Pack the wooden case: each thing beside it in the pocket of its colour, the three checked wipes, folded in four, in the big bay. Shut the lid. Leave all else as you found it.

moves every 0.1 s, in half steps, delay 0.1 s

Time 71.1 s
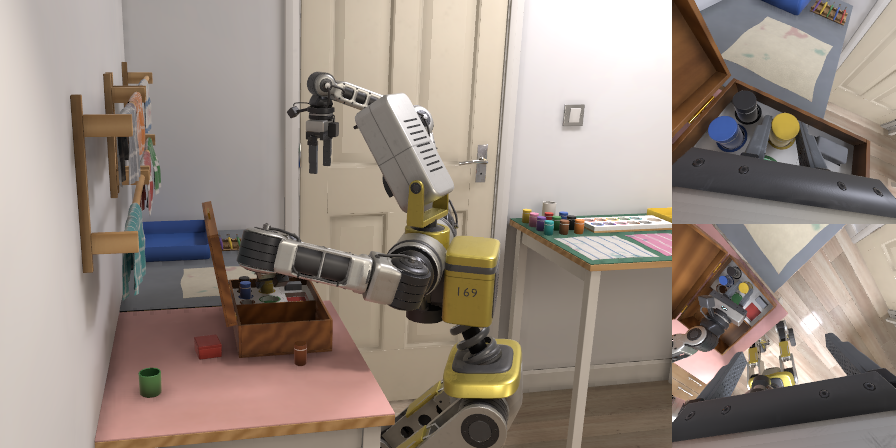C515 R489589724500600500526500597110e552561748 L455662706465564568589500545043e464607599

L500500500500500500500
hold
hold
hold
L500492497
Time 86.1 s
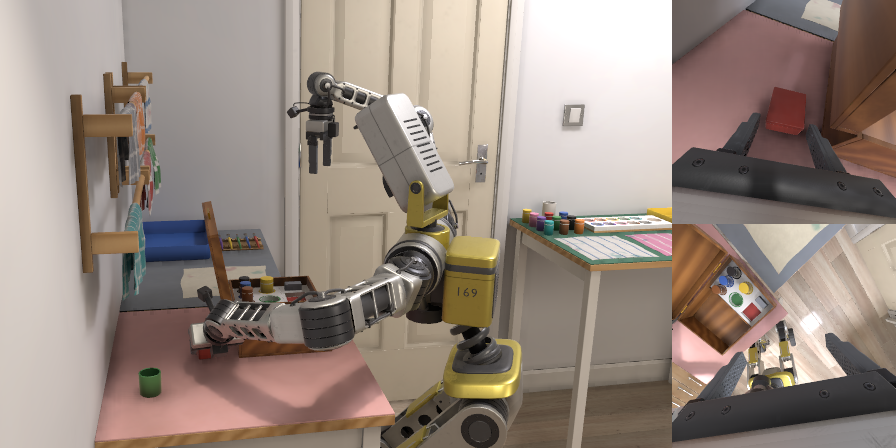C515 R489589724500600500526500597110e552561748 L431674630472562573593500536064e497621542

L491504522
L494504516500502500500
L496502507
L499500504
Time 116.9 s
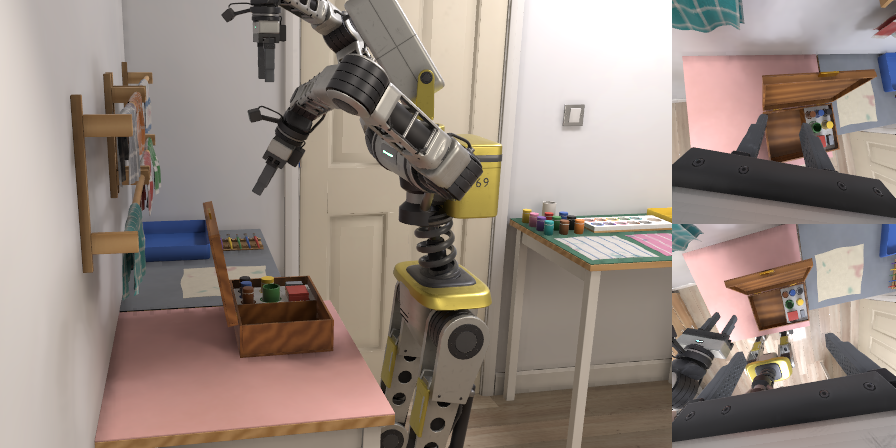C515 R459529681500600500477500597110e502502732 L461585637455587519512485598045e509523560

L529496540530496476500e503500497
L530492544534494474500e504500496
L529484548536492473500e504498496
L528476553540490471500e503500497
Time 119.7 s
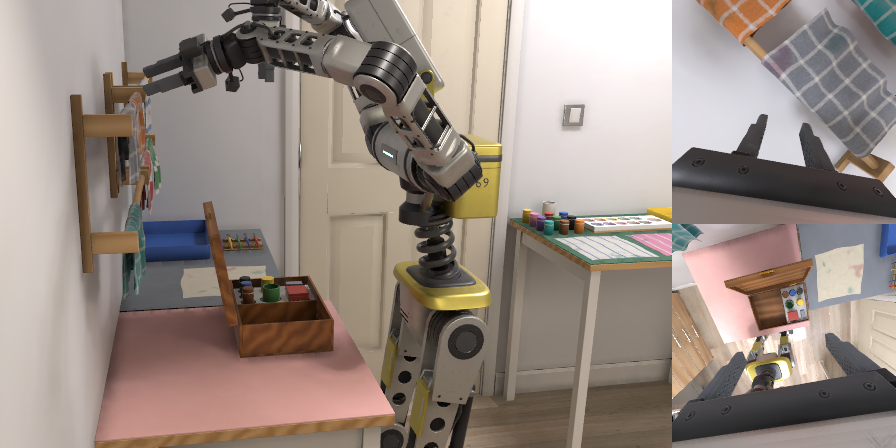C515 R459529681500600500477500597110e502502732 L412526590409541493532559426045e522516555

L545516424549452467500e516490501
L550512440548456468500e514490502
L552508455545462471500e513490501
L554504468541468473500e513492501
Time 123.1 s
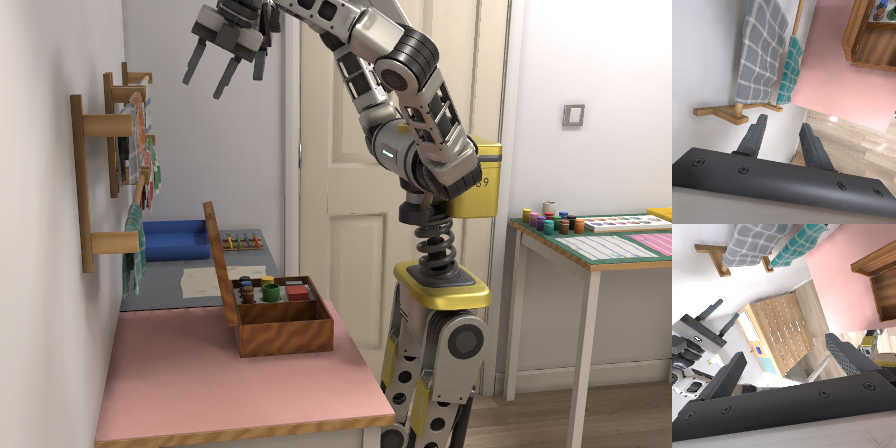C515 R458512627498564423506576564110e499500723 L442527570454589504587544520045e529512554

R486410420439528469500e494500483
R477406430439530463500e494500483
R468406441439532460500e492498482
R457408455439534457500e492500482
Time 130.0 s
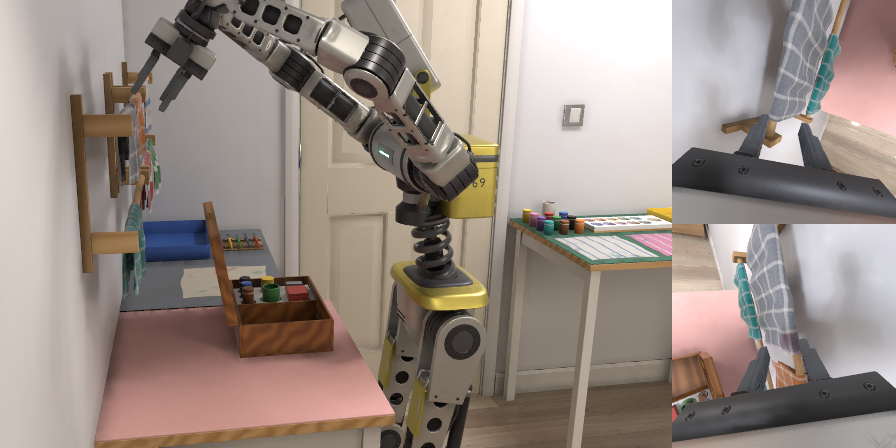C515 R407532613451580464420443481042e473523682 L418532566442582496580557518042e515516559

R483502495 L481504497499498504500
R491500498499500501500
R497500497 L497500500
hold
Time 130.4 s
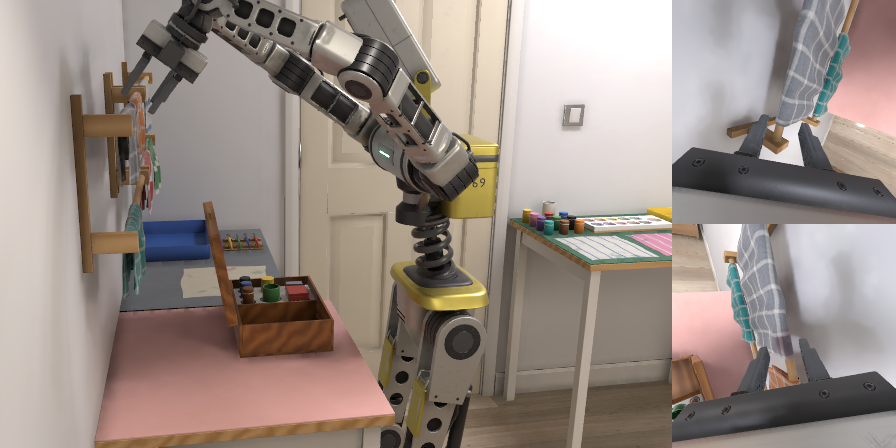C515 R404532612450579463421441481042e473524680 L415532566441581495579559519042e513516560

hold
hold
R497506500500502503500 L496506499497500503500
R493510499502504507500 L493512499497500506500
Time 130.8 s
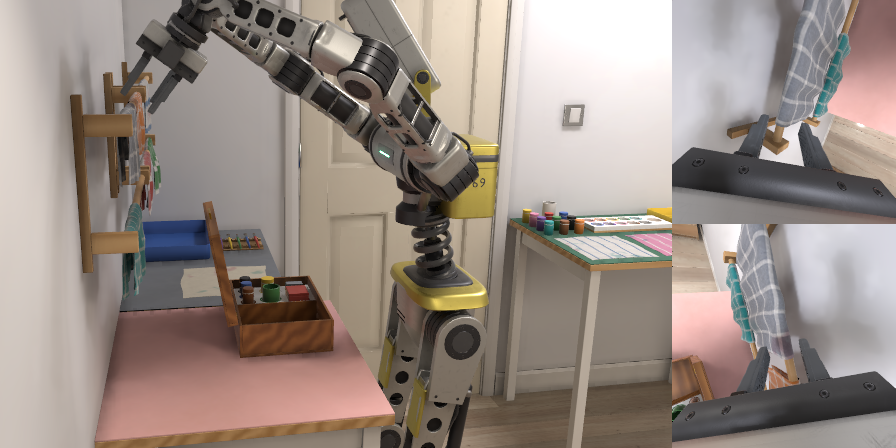C515 R404533612449578464421441482042e473524681 L415533566440580495578560518042e514517560

R489516498502504510500 L490516499498500509500
R487518496501504511500e494496524 L486518498496500510500
R487520496501504511500e492498520 L483520498495500509500
R489520498500502508500e492504512 L484520499497500506500
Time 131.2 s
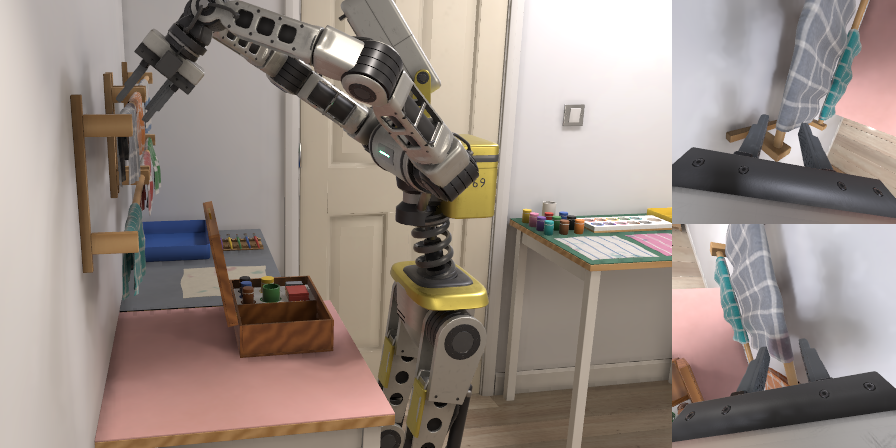C515 R401537612442574466426435484042e471524685 L412537565435576493574565516042e515518557

R487520496e493508502 L486520498499500504500
R486516498500502503500 L487518496
R487514496 L487514496
R489512498 L489512498
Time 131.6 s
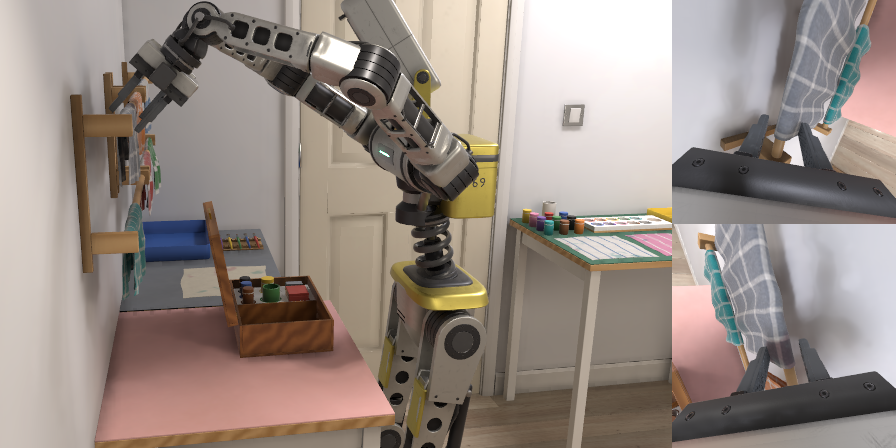C515 R398541611440573467427433484042e470526685 L409541565434574492573567516042e514519557

R491510498 L490510499
R494508497 L493506499
hold
L500502500
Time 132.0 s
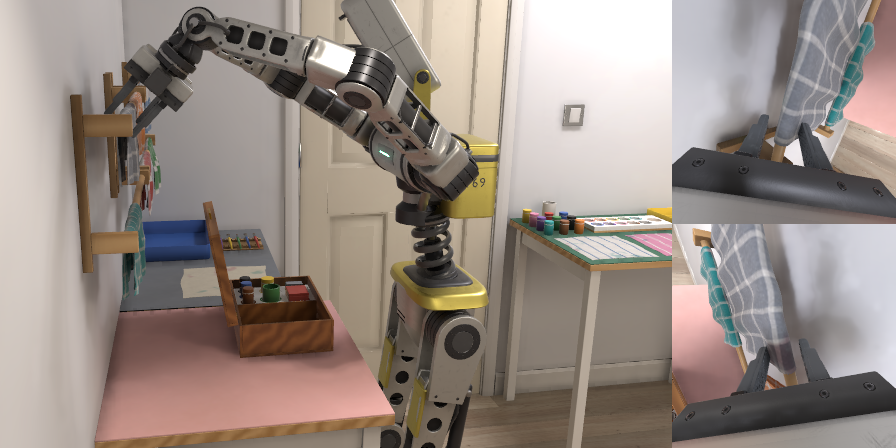C515 R397542611440573467427433484042e469527684 L407542565434574492573567516042e512520557

R499500501 L500502500
hold
hold
hold
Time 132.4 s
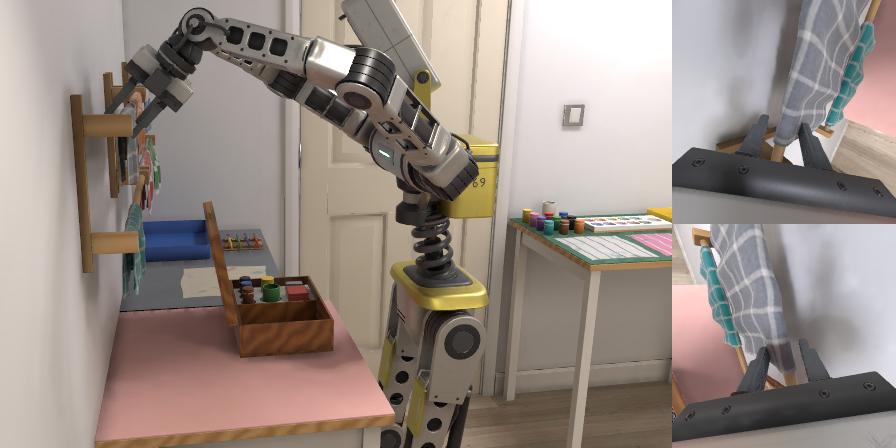C515 R397542611440573467427433484042e469527684 L407542564434574492573567516042e512520557

hold
hold
R500500500500500500496 L500500500500500500496
hold
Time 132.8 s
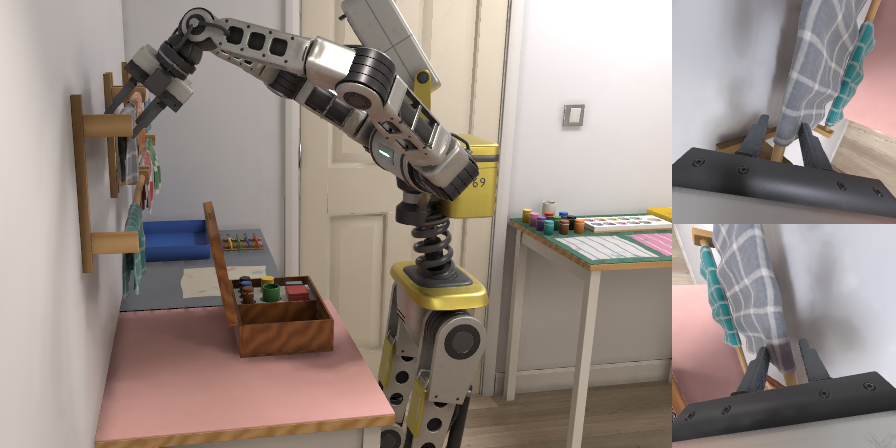C515 R397542611440573467427433484041e469527684 L407542564434574492573567516038e512520557

L500500500500500500496
R500500500500500500496
L500500500500500500496
R500500500500500500496
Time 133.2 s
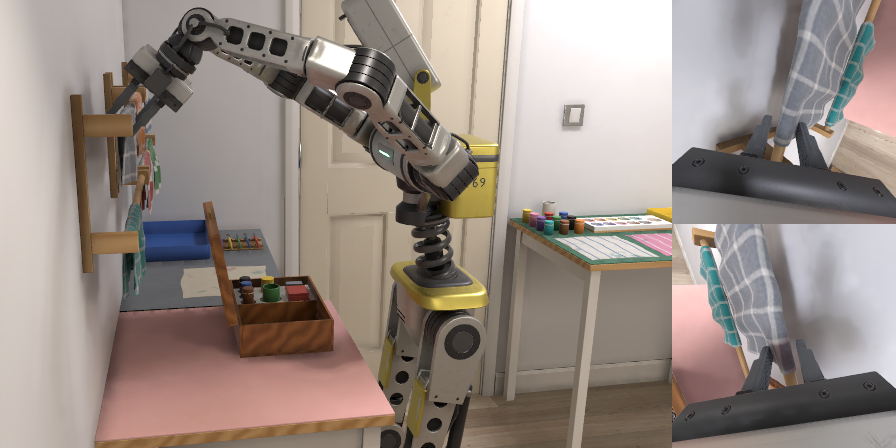C515 R397542611440573467427433484034e469527684 L407542564434574492573567516030e512520557

L500500500500500500496
R501500499500500500496
L500500500500500500496
R500500500500500500496
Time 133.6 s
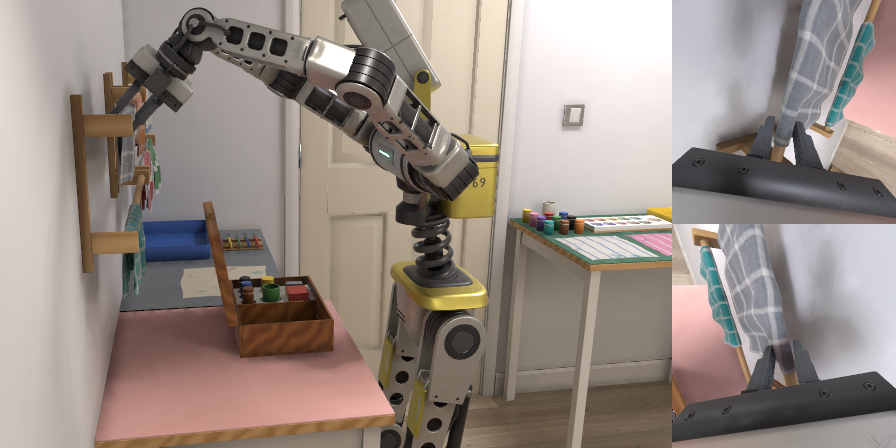C515 R397542611440573467427433484026e469527684 L407542565434574492573567516022e512520557

L500500500500500500496
R500500500500500500496
L499498499499500501496
R500502500500500500496
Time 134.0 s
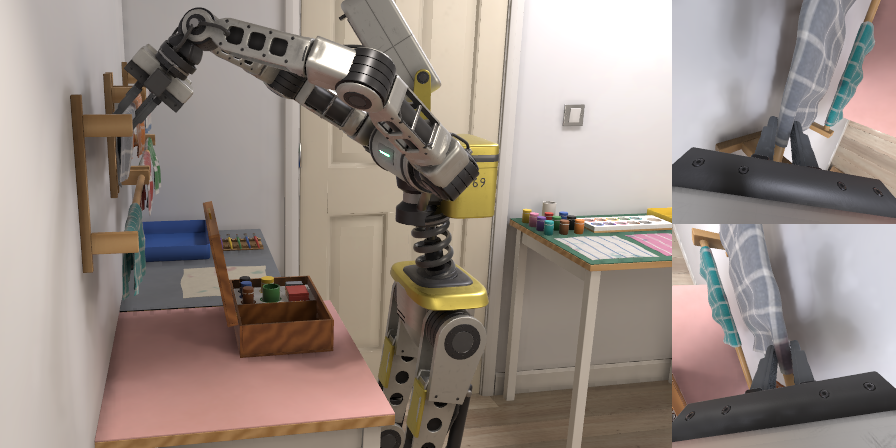C515 R397542611440573467428433484019e469527684 L407542565434574492573567516019e512520557

hold
hold
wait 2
L499500501
R500500500501500499500 L500498500
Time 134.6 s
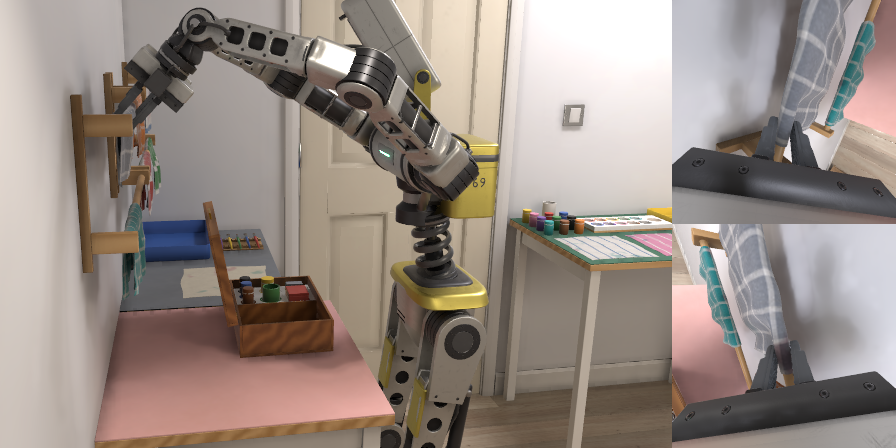C515 R397542611440572467428433484019e469527684 L407542565433574492573567516019e513520557

R503498500 L501496501
L501496501
R504496501 L504494501
R506494503 L504494501500500500496
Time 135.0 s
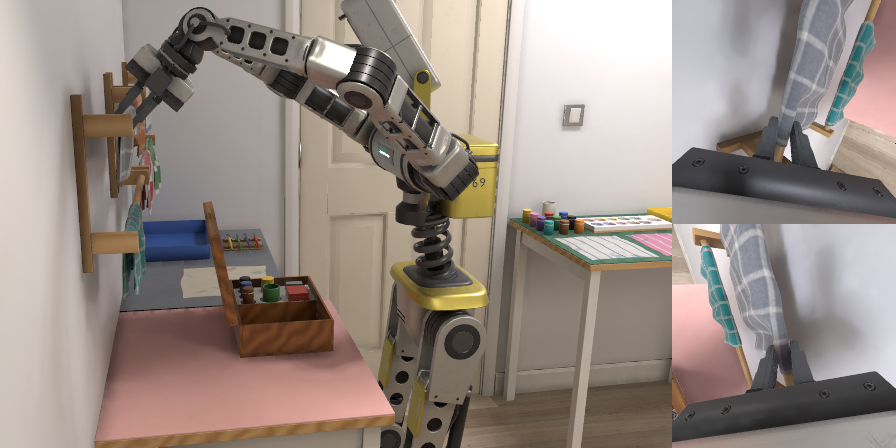C515 R397542611440573467427433484018e470527684 L408542565433574492573567516018e513520557

R507492501 L504494501
R507492501500500500506 L507492501
R507492501 L509490502
R509492502 L509490502
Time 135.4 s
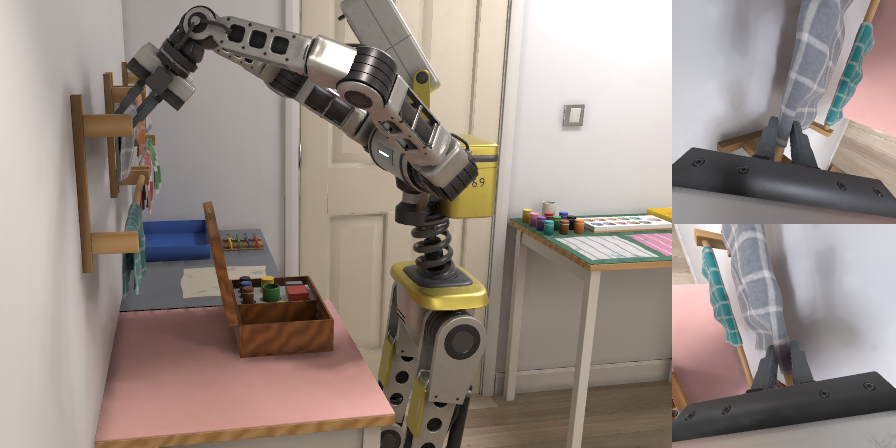C515 R398541611440573468427433484018e470526684 L408541565434574492573567516018e513519557

R509492502 L507490501
R506492503 L507492501
R507492501 L507492501
R509492502 L507492501
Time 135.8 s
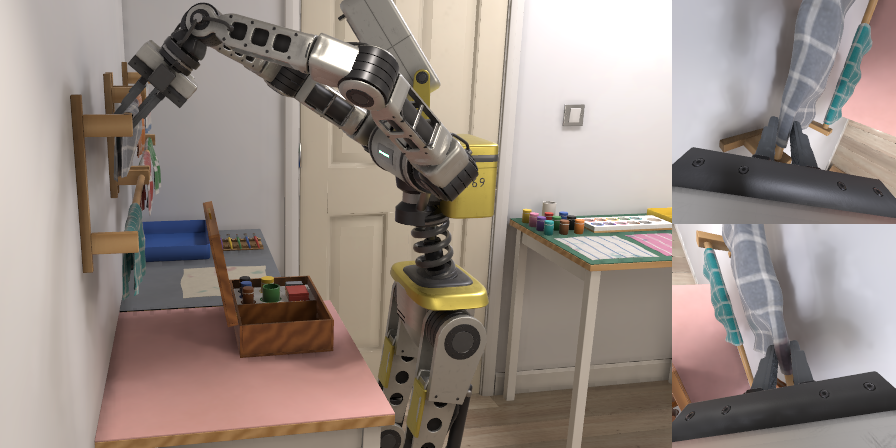C515 R399540611440573468427434484018e470526684 L409540565434574492573567516018e514519556

R509492502 L506492503
R506492503 L506492503
hold
R500502500500500500506 L500502500500500500496
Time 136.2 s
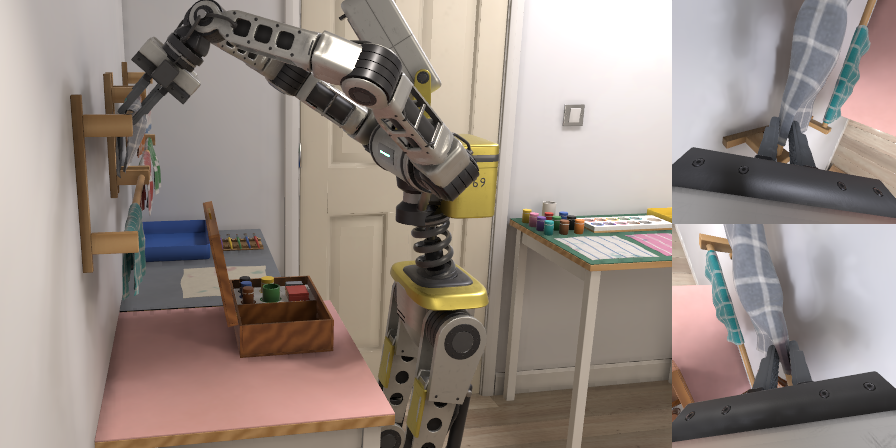C515 R400538611440573467427433484014e470525685 L410538565433574492572567516014e515518556

R499504499500500500506
L499502499500500500497
R496506499500500500506
L496502499500500500497
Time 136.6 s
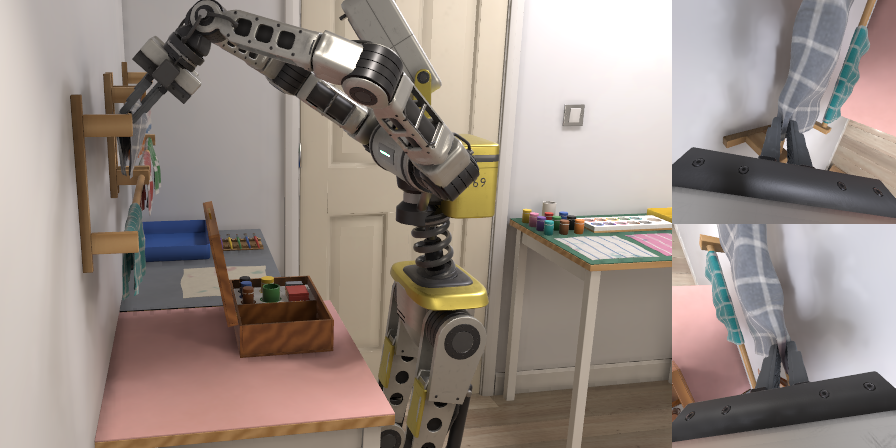C515 R400538611440573467428433484009e470525685 L410539565433574492572567516009e515518556

R494506500500500500506
L496506499501500499497
R493506499501500499506
hold
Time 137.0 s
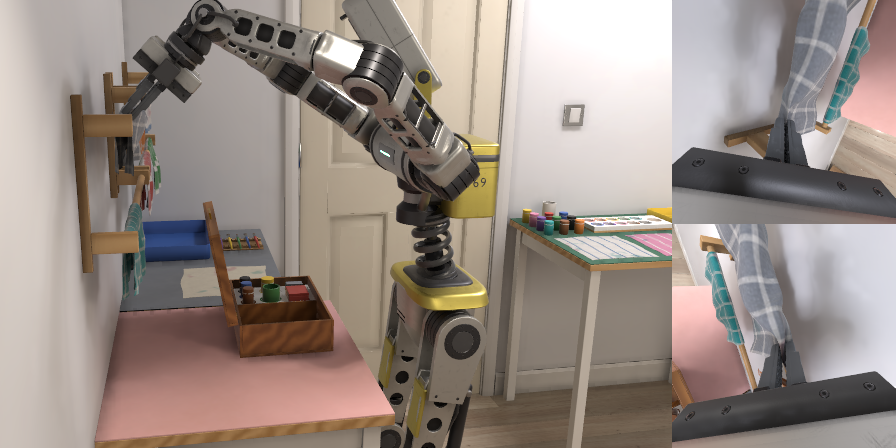C515 R401538611440573467428433484006e470525685 L411538565433574492572567516003e515518556

hold
hold
L496506499500500500506
hold
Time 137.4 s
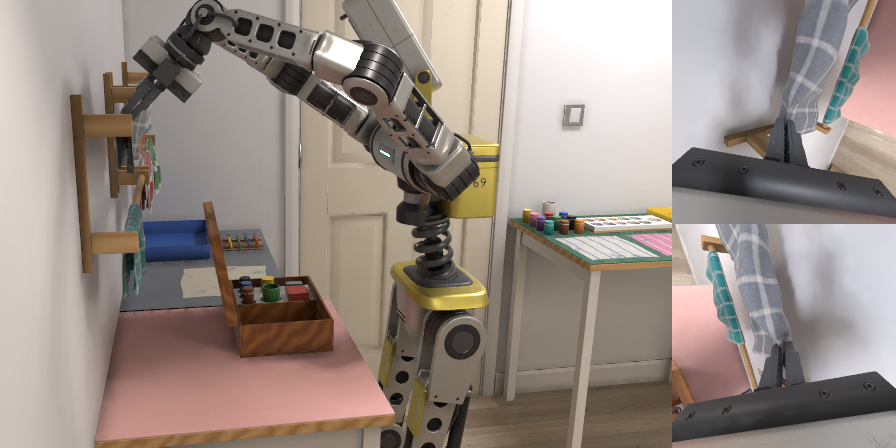C515 R401538611440573467427433484006e470525685 L410538565433574492572568516003e515519556

hold
L496506499500500497500
hold
hold
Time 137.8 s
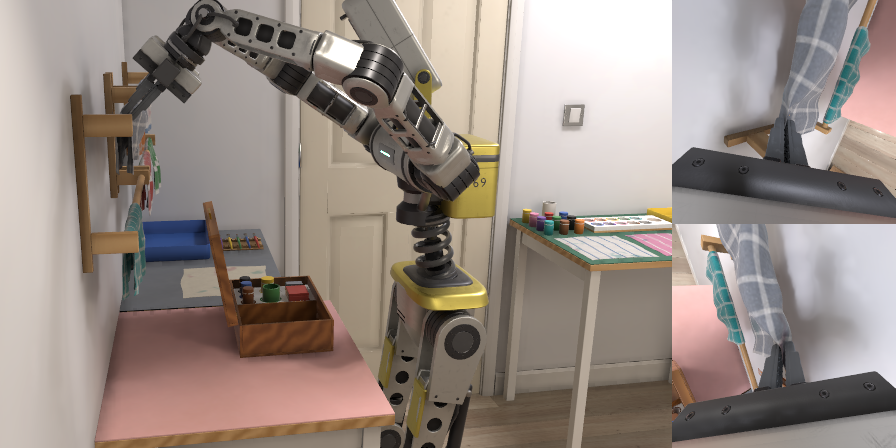C515 R401538611440573467427433484006e470525685 L410538565433574492572567516003e515519556

hold
hold
hold
hold
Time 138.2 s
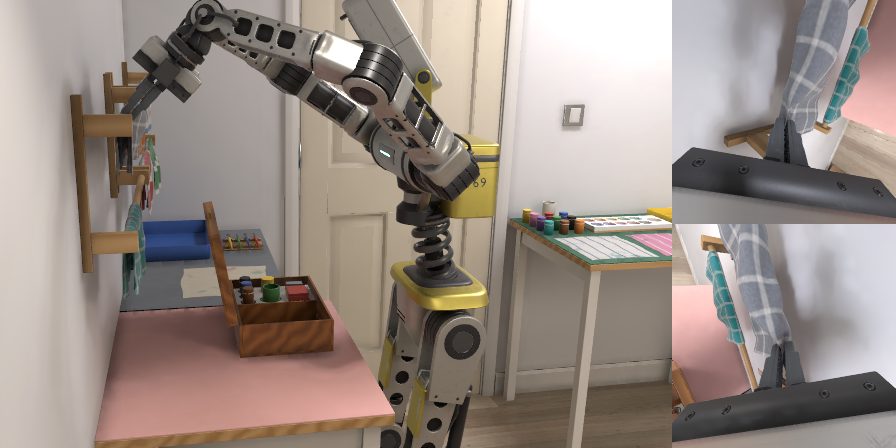C515 R401538611440573467427433484006e470525685 L410538565433574492572567516003e515519556

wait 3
R497502500500500500490 L500502500501500499490
R500498500 L506498500
R504492501 L510494501
R511490502500500497500 L516490504500500497500
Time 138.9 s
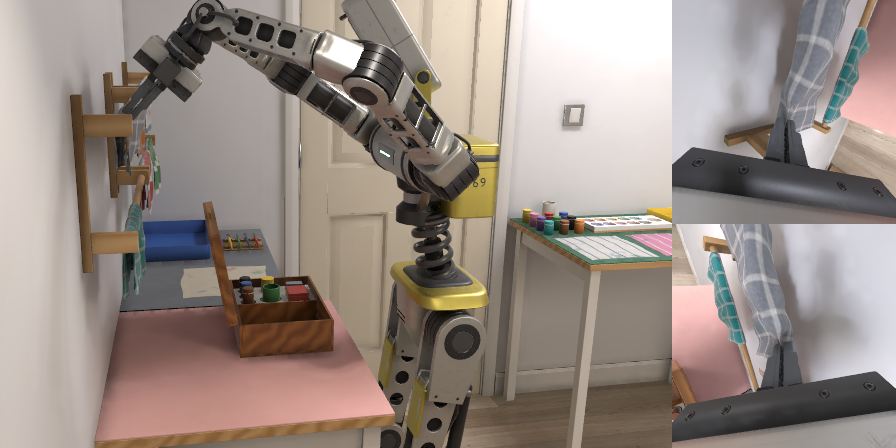C515 R401538611440573467427433484002e471524686 L411538565433574492572567516002e516518556

R520484505 L523484505
R526480507 L527480506500500497500
R533480506500500497500 L531480507501502496500e523484499
R539480508501500496500 L539480508501502496500
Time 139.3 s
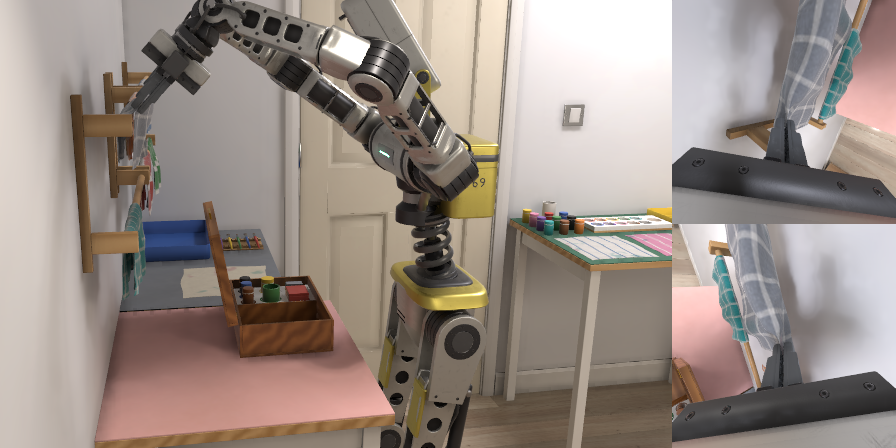C515 R406534613441574467427434484002e472521688 L416534566435575492574565516002e519516555

R546482509503500494500 L546480509501500496500
R553482510503502494500 L551482509501500496500
R557484512501502493500e517474523 L553484510501502493500
R560486511501502493500 L554486509501504493500
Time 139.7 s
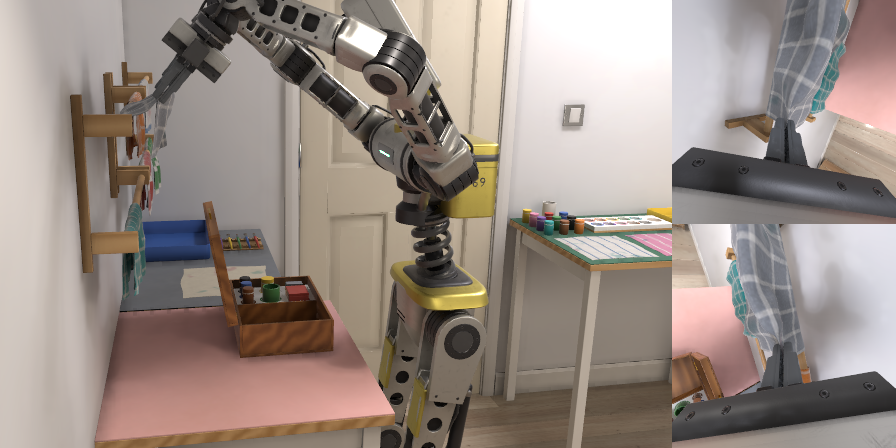C515 R416530614444577469424437484002e475517693 L427530568437578493576563516002e526513553

R560492511501504493500 L556492510501504493500
R563500508502506491500 L556500510502504491500
R564512510504508490500 L553512508502506491500e526514475
R566522508505510488500 L548522506501510490500
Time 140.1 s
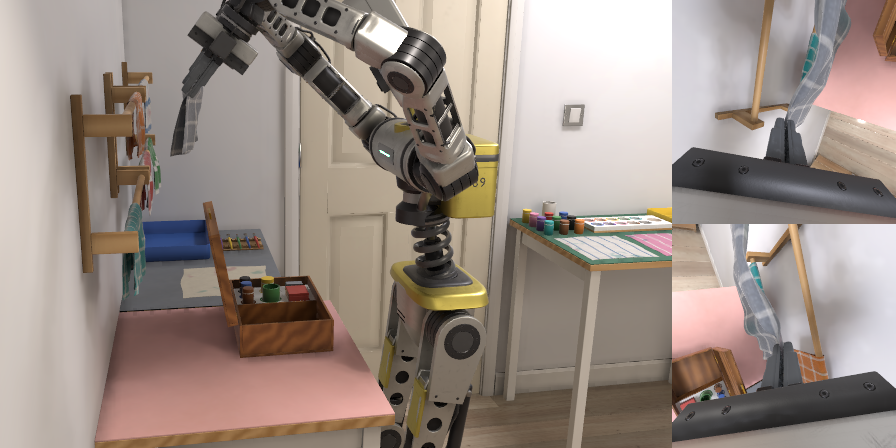C515 R430529617447580471420442486002e477513697 L439529570441581496580558514002e533514548

R564534507505514486500e512488508 L544536502502514489500
R563546506504516484500 L540544501502516489500
R560552503505518483500 L531552499501516487500
R555556499505520483500 L523558499499518486500
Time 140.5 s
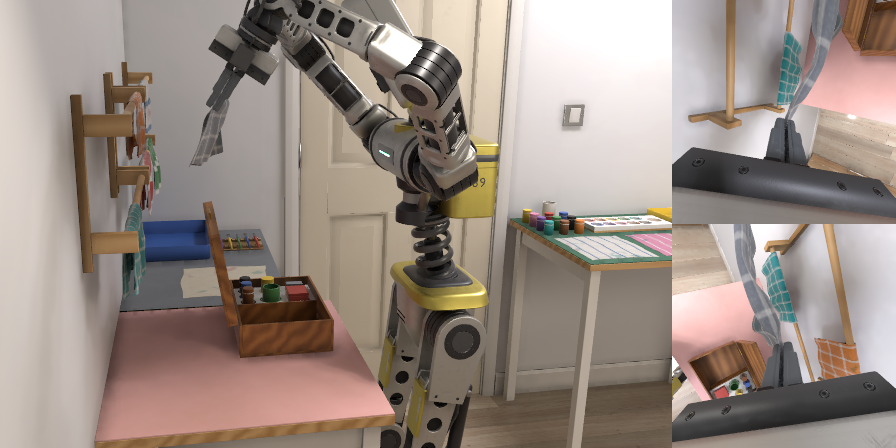C515 R444537618453586479413451493002e479511698 L448537571448585503585552506002e538519542

R546562494505522480500 L513562495499520486500
R541564491503524479500e497508476 L505562491499522486500
R538564488500524479500e496510478 L499564489498522485500
R536564487500524479500e492514476 L497566492498522485500
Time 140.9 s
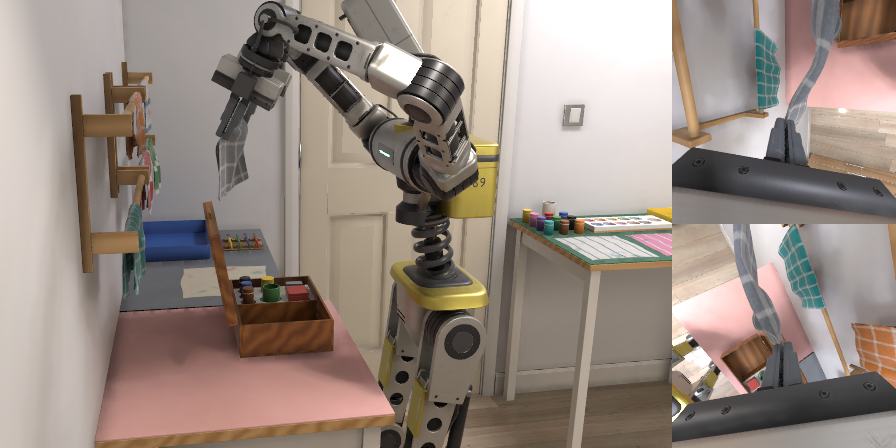C515 R454551617463592489407464508002e478513693 L451551570458590510590542492002e536525538

R533566484499524477500e488520475 L494566492497524486500
R532566483499526477500e486522479 L494564492497524486500
R532566483498526479500e485524481 L494564492495524487500
R532564483495524479500e485524484 L494566495495524487500
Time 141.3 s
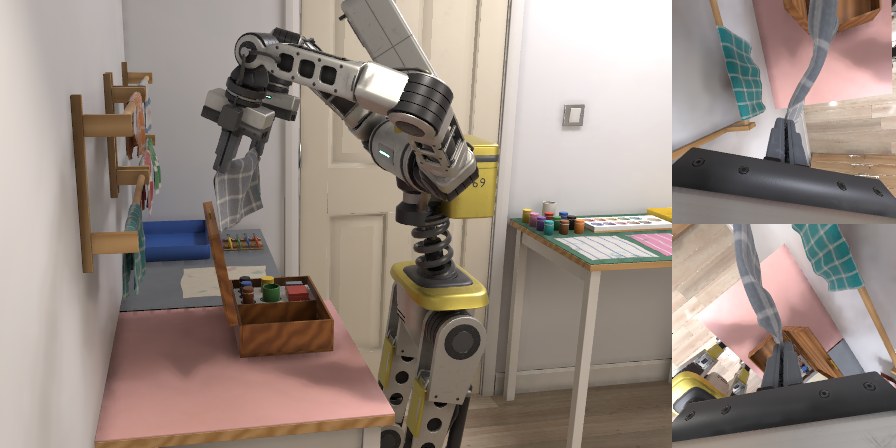C515 R461565613478597494406480526002e475518688 L450565568471595514591532475002e531530537

R533564482495524479500e484526485 L496566496494524486500
R532566480495524479500e482528484 L495566493492524488500
R533568476493524478500e482530484 L495568493492524488500
R533570473492524479500 L497570492492524488500
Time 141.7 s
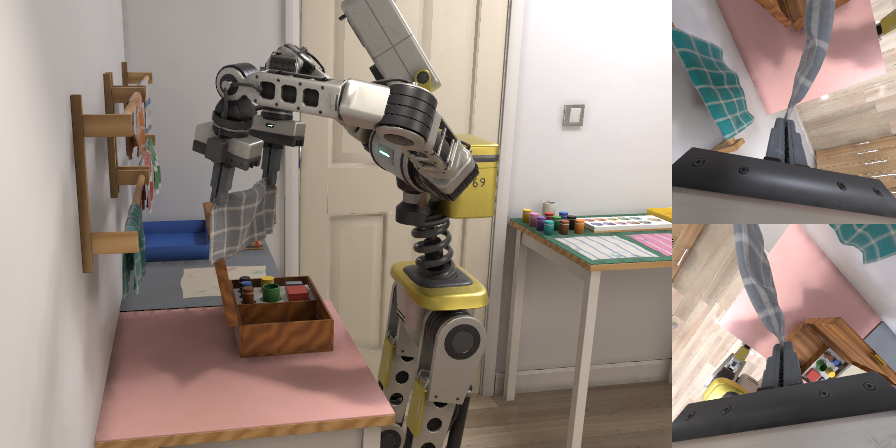C515 R469580609492599493410496544002e472524684 L448580566482598513588522457002e526534537

R531572469492526482500 L497572489491524489500
R532572465491526483500 L497574486491526492500e475518504
R534574460491526483500 L498576487491526492500
R532576459491526483500e493538472 L499576486490526491500
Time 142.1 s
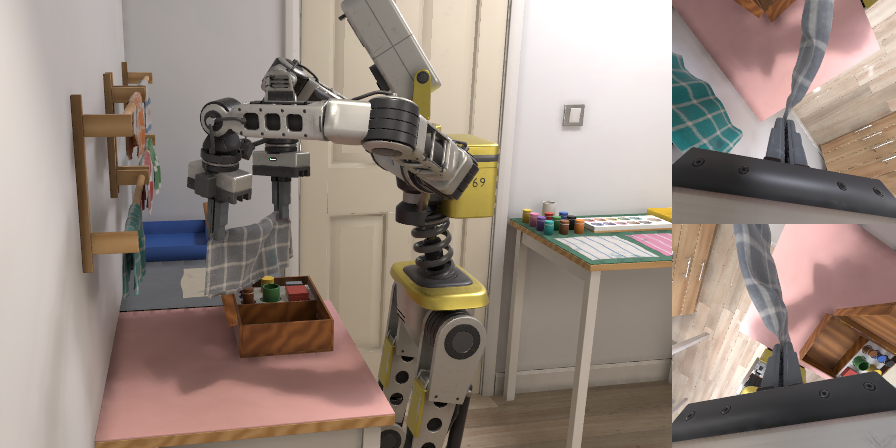C515 R476596602504599487421511560002e468532679 L448596564493599509579512439002e520538538

R532578456489526485500e496538469 L499578486490526491500
R531578455488526486500e497540470 L499578486488526492500
R529576456488526486500e497542470 L501574487488526492500
R526572456488524486500e500542470 L501570487490526493500
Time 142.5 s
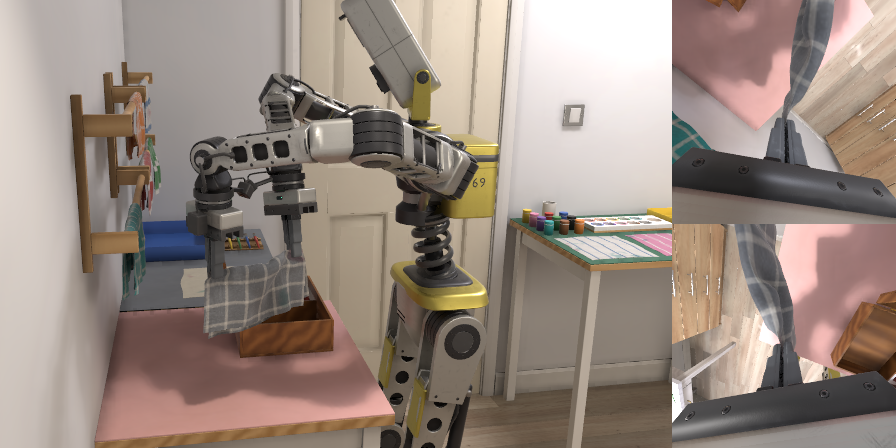C515 R483613592512597478437524573002e468541672 L448613561501600501566501424002e514544540

R524562459488522489500 L502564489491522495500
R520554467488518492500 L502556491490518496500e487534499
R514540475491514495500 L503540494491514498500
R509528484496510496500 L501528496496510499500
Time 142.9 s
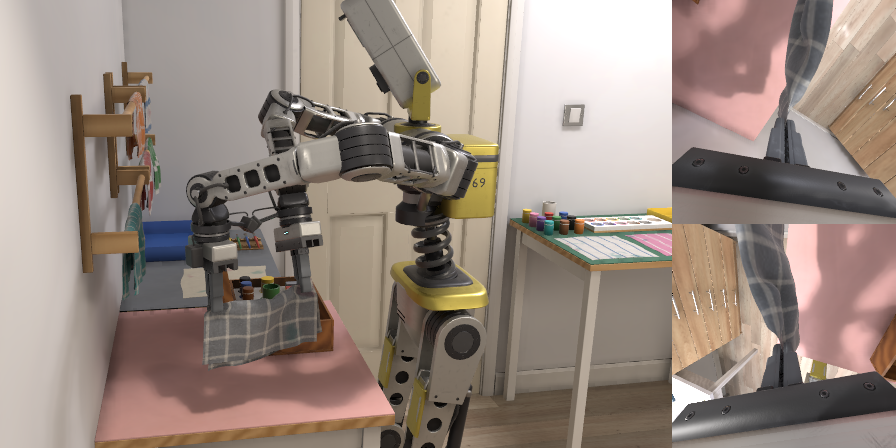C515 R488626584515594468451535580002e469548667 L448626559504600494552493415002e511550540

R507516490497506497500 L501516499499506499500
R503508494 L500508500499504499500
hold
R500500500
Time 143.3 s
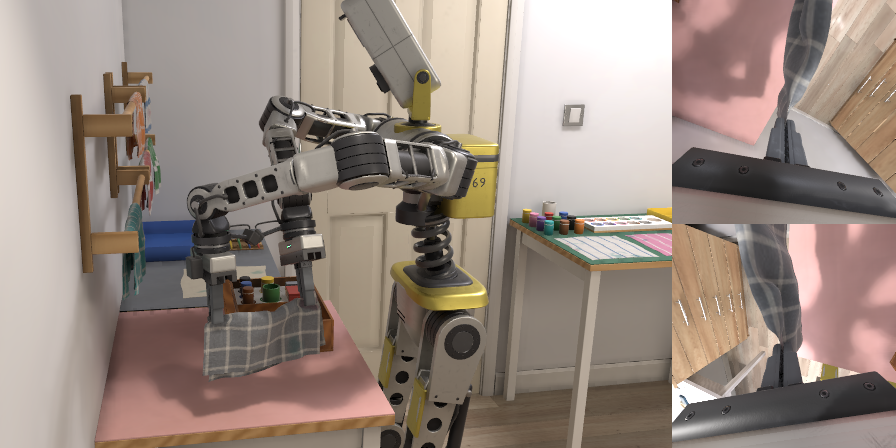C515 R489629582515593466454537581002e469550665 L448629558505600492549491413002e510551540

hold
L500500500
R500502500499502499500 L500502500
R500512500 L500512500
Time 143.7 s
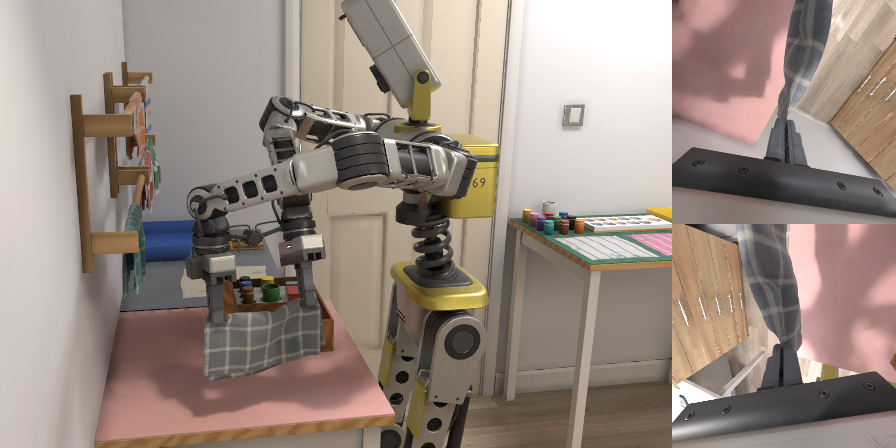C515 R489630582516593465455538581002e469550666 L448630558505600492549491413002e510551540

R503524500497502497500 L499524501499502499500
R504534498497504497500 L497534506496504499500
R503542500496504496500e490542502 L496542507494506497500
R504550501496504496500e486554509 L498550509494506497500
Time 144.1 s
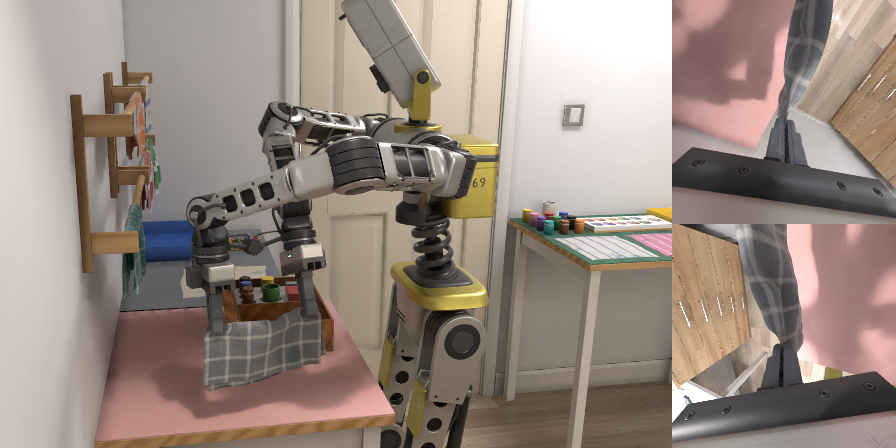C515 R489637581517591463457540581002e468555666 L448637559506599489546488412002e507554542

R502554504494504495500e486556512 L495554512494506497500
R498552509497504494500e491548510 L494552516494504497500e478536515
R495548514500504497500 L491550519496504499500
R492546520e491544516 L488546525
